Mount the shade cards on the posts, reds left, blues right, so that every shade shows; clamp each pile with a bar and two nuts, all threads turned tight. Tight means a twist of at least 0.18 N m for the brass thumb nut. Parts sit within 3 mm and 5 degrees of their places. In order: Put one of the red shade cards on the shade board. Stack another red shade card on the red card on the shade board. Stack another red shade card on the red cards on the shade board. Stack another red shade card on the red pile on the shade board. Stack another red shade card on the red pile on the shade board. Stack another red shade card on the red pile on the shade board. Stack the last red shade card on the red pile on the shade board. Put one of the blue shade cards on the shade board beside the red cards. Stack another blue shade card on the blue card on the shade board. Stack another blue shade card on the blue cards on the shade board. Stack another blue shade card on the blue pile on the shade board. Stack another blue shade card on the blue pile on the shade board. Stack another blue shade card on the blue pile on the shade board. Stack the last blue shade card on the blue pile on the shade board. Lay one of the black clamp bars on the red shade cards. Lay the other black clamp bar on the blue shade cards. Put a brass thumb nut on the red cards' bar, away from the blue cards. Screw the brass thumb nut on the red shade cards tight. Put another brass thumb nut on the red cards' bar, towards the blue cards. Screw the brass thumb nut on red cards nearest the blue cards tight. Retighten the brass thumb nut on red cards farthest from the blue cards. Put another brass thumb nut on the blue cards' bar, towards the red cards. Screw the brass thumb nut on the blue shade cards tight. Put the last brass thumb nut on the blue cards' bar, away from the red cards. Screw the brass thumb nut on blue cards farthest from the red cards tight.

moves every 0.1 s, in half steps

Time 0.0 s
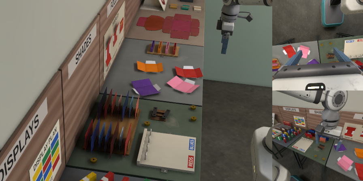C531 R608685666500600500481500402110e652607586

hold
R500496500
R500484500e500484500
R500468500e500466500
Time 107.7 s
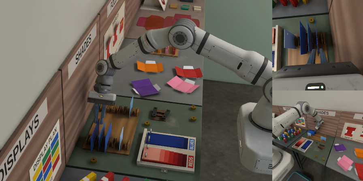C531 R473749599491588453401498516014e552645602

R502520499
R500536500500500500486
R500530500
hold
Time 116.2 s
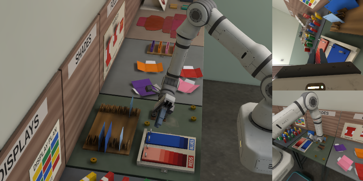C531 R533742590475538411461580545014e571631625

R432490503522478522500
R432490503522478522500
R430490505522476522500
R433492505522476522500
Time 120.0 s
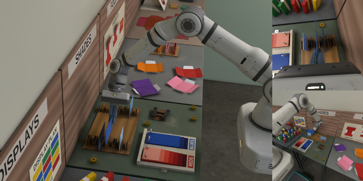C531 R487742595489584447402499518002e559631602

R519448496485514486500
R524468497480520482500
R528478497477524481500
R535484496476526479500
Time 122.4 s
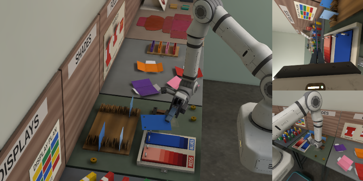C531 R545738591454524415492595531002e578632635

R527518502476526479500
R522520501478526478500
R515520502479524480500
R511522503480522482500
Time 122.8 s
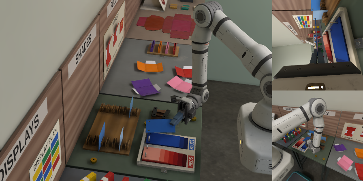C531 R549743592441518421511598514002e581640642

R507524503482518485500
R504520500489512490500
R502514499495506496500
hold
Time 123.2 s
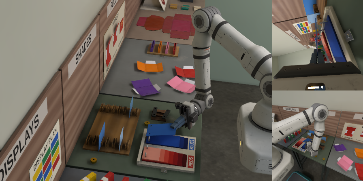C531 R550747592435515426520598503002e581646645

hold
hold
hold
R501506502
R503510501
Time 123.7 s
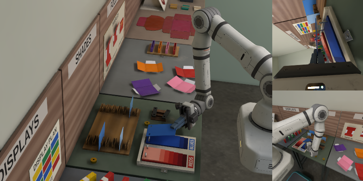C531 R550748592435515426520598503002e581646646

R503512501
R500512500
R500512500
R500512500
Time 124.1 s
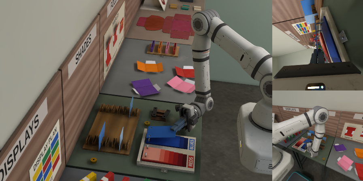C531 R551750592435515426519598503002e580649646

R500508500
hold
hold
R500500500500498500511
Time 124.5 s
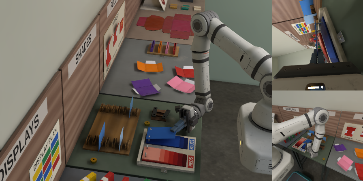C531 R551751592435515426520598503002e580650647

hold
R500500500500500500500
hold
R502498499500500500537
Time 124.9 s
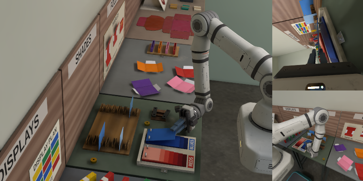C531 R551751592435515425520598503013e580650647

R504498500
R511500498
R520500498
R527498495
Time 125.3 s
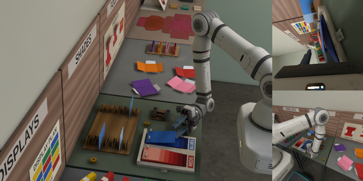C531 R553751592435515425520598503049e581651648

R530498496
R527498495501498502464
R516496495507492508500
R500494496512486512500
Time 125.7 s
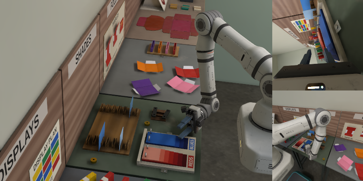C531 R558751591437515424517598506040e584651650

R482490497516482516500
R471486499521478520500
R464486498522476522500
R457486498522476522500
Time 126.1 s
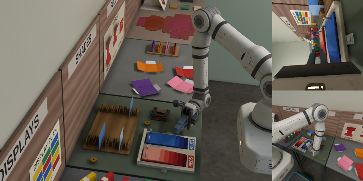C531 R553748590447519418502598521014e580644644

R451486499522476522500
R446486500522476522500
R443486499522476522500
R439486499522478522500
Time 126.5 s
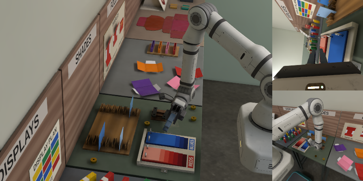C531 R542745590459525413482592535014e574638634

R436486501522478522500
R434486502522476522500
R431488502522476522500
R430488500522478522500
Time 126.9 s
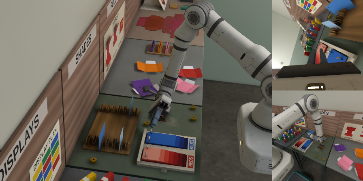C531 R527742590469534411461580545014e569634625

R431488502522478522500
R429488503522478522500
R429490503522476522500
R429492503522476522500
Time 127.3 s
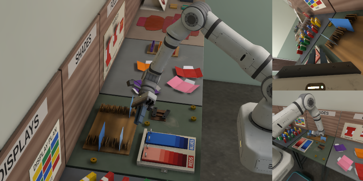C531 R512740591478545413441565548014e565633618

R432492503522478522500
R435492504522478522500
R437494503522476522500
R439496504522476522500
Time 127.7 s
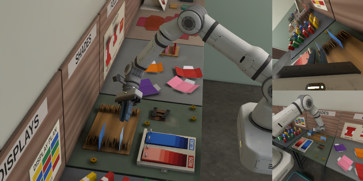C531 R500739591485554418426549546014e561635613

R444498503522478522500
R450498502522478522500
R455500503522478522500
R458502504522476522500
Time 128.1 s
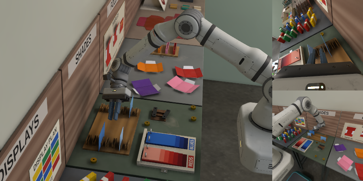C531 R487738592489567426411526537014e557637608

R465504504522476522500
R474504504522476522500
R481508504521478520500
R484516505520480518500
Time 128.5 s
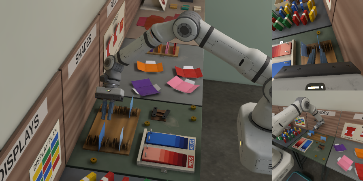C531 R481740593490576436403507523014e556638605

R489532502514486512500
R496542500507492508500
R498540501
R501528502501500502500
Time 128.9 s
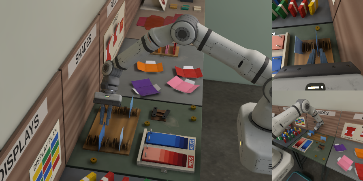C531 R479746593490580441401499516014e554642604

R500514500
hold
hold
hold
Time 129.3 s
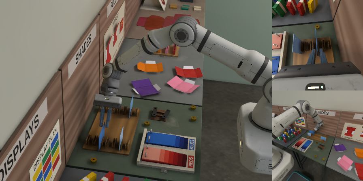C531 R479749593489580441401499516014e553643604

R503516501
R503532501500500500486
R503526501
R500508500
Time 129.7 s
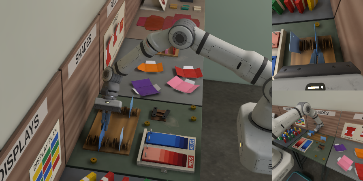C531 R479754593489580441401499517002e552646604

hold
hold
hold
R503496498
R503484498
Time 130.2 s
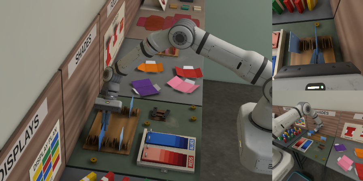C531 R479753593489580441401498517002e552646604

R504464500
R504434500499500498500
R505416501496504498500
R511426498490510492500
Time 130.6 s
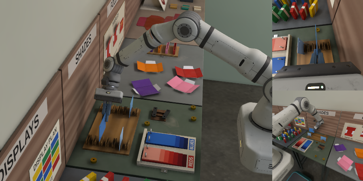C531 R480740593489579440402500519002e555638604

R517448497485516486500
R526468496480520482500
R531478498479524480500
R537484496476526479500
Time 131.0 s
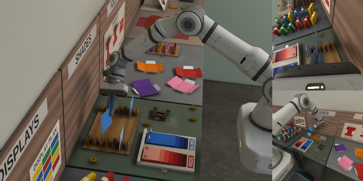C531 R486733593489571431407517533002e559633606

R542486496476524479500
R545490497476524479500
R548492499476526479500
R553496499476526479500
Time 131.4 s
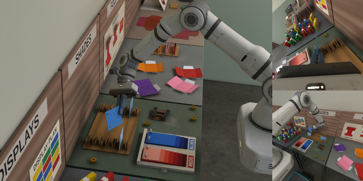C531 R494731592485562423417535543002e562629610

R555496498476524479500
R556498497476524479500
R557500498478524478500
R560504499479524480500
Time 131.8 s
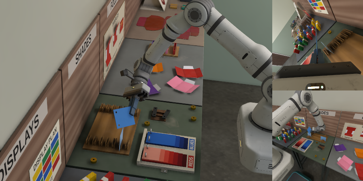C531 R506731592479550416432554550002e567627614

R560504499477524481500
R560506499476524479500
R561508501476524479500
R559510502478526478500
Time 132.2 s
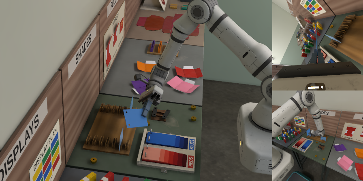C531 R521733592468538413453573549002e571626620

R558512500478526478500
R556512499476524479500
R552514501476524479500
R549516501476524479500
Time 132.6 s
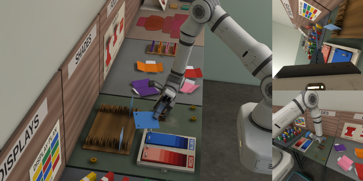C531 R532736592457529414474587542002e574628627

R547516500476524479500
R543516502476524479500
R539518502478524478500
R534520503478524478500
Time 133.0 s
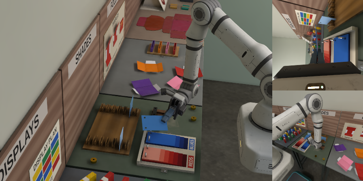C531 R541740592446522419495596529002e577634635

R529520501477524481500
R523522503477526481500
R516522504479524480500
R511522503480522482500
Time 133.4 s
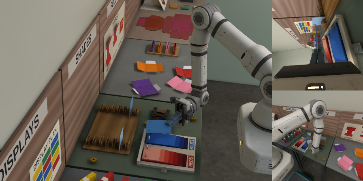C531 R545744593434517426513599512002e579641641

R508524502484518484500
R505520501488512488500
R503514501494506494500
hold
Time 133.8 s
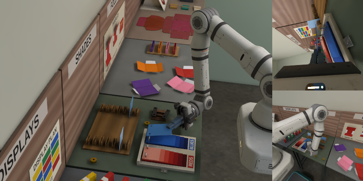C531 R546748593430516431520598503002e579646644

hold
R500500500
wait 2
R500504500
R500508500
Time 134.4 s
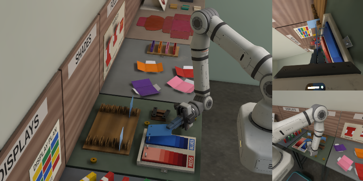C531 R546749593430516431520598503002e579647644

R499512498
R499512498500502500500
R502512499
R503512501
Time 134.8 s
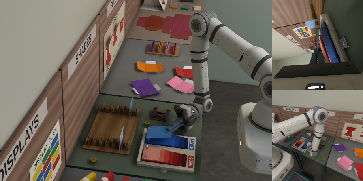C531 R546751593429516431520598503002e578650645

R501508502
hold
hold
R500500500500500500511
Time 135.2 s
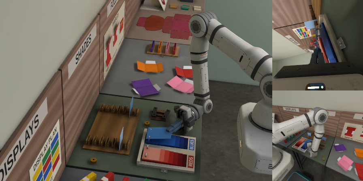C531 R546752593429516431520598503002e578651645

hold
hold
hold
R502500499500500500527
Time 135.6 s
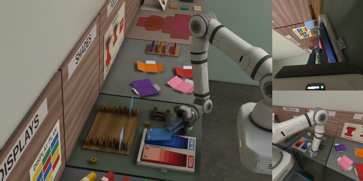C531 R546752593429516431520598503013e578651645

R506500499
R514498496
R527498495
R536498494501498502474
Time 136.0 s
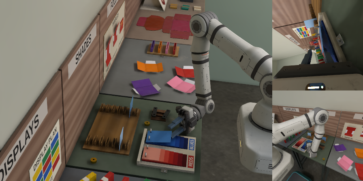C531 R549752593429516431520598503040e580651647

R532498499505494504500
R521494504510490508500
R504490511515484514500
R491488517519478519500
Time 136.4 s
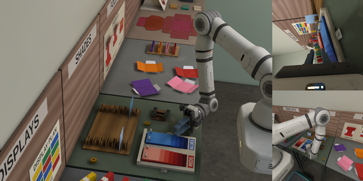C531 R554751593433517427513599511021e583650649

R481486523521476520500
R475484529522476522500
R471484534522476522500
R471484536522476522500
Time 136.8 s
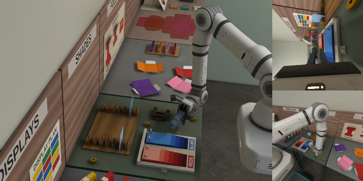C531 R549748599444520419495596527014e583643646

R468484540522476522500
R465484542522476522500
R462484546522476522500
R461486547523476523500
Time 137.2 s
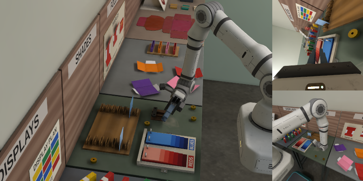C531 R542745608456526414474588540014e582639643

R460486550523476523500
R458486551524476521500
R458488551524476521500
R458488551522476522500
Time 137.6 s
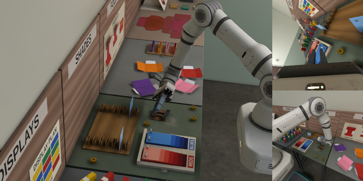C531 R533742619467535412453574548014e580637640

R458488551522476522500
R458490551522476522500
R460492550522476522500
R461492551522476522500
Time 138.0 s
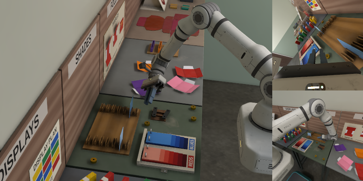C531 R524739630476545414433557548014e578640639

R462494549522476522500
R464494545522476522500
R466496541523476523500
R470498539523476523500
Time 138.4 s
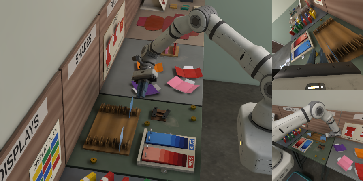C531 R516738640483556419417537542014e575643639

R472500535522476522500
R476500533522478522500
R480502528522478522500
R484506524524476521500
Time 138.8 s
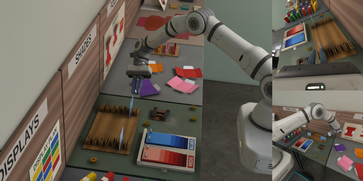C531 R511738647487566426407517531014e573645638

R487512517523476519500
R489516513520480518500
R495530508514486515500
R499542505508492509500
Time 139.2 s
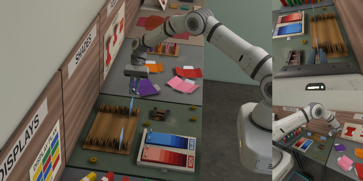C531 R509742650488575435402500518014e572645637

R499542503504496502500
R500530500
R502514499
hold
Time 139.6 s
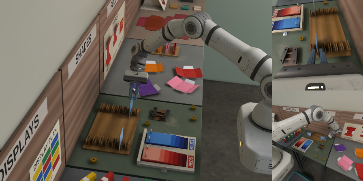C531 R509749650489576436401499517014e571649637

hold
hold
R500510500
R503520501500500500486
R503516501
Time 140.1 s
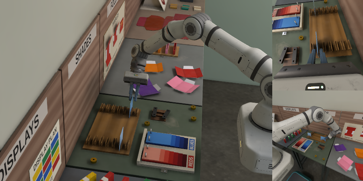C531 R509751650488576436401499517014e571651638

hold
hold
R502498499
R502484499
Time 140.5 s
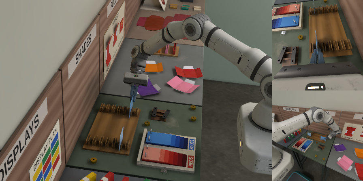C531 R509752650488576436401499517002e571651638

R502464499
R503438498499502498500
R504426495496504498500
R505438490490510492500
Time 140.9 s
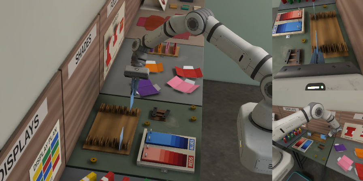C531 R509741650488575435402500518002e573643636

R511460484483516487500
R514480477478522483500
R514490473477524481500
R518496468476524479500
